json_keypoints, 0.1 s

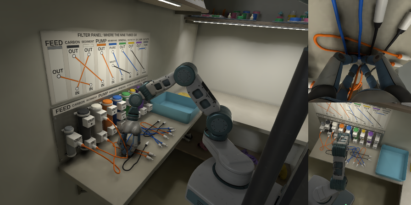R 492 218 873, -22 31 -92, -96 10 26, 20, tips 0 -21 157, 18 0 158, 0 19 157, -18 0 157. Base. Camera -102 664 1472, 64 -65 -40, -68 -72 8
{"arm": {"points": [518.4, 180.7, 984.3, 510.8, 215.9, 868.1, 472.4, 219.8, 878.7], "thumb": [0.0, -20.5, 157.3], "index": [18.5, 0.0, 157.6], "middle": [0.0, 18.5, 157.2], "ring": [-17.8, 0.0, 157.3]}, "base": [0.0, 0.0, 0.000]}

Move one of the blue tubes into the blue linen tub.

{"arm": {"points": [518.3, 180.4, 981.6, 505.0, 215.8, 866.8, 477.6, 218.8, 874.4], "thumb": [0.0, -12.5, 154.3], "index": [7.5, 0.0, 152.6], "middle": [0.0, 8.5, 152.2], "ring": [-7.8, 0.0, 152.3]}, "base": [0.1, 0.0, 0.000]}
